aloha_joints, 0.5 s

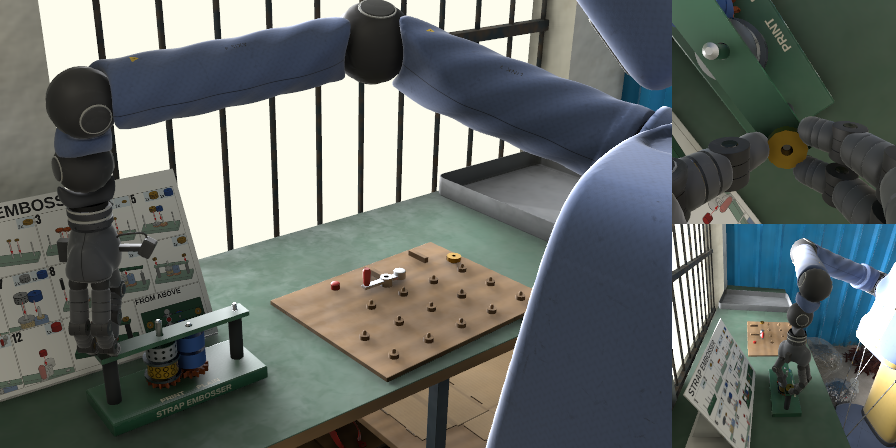R joints 106 -11 -98 74 -84 18 38, 714 326 955, 0 0 -100, -73 68 0, 17, tips 0 -21 176, 15 19 177, -15 18 177. Torso joints 590. Camera -291 751 1581, 70 -60 -40, -65 -76 0
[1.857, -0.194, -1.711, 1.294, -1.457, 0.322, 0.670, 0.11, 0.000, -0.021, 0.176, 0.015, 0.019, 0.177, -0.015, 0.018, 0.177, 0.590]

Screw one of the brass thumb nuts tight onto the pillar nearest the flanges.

[1.849, -0.194, -1.702, 1.298, -1.468, 0.311, 1.639, 0.02, 0.000, -0.015, 0.174, 0.015, 0.015, 0.176, -0.015, 0.012, 0.175, 0.590]
